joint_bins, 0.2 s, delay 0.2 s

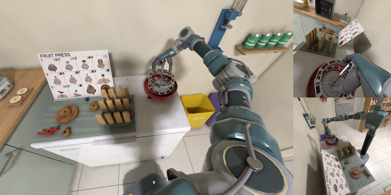R joints 72 59 -61 56 114 -87 -53, 574 -377 188, -21 18 -96, 60 80 1, 74, tips 15 2 124, 23 91 125, 6 91 125, -10 40 66, -22 39 60. Torso joints 747. Base. Camera 122 -41 613, 56 -29 -77, -46 -89 0

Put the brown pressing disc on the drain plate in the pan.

130 128 130 163 122 143 169 205 128 128 128 128 128 128 128 128 128 128 128 128 128 128 128 128 128 128 128
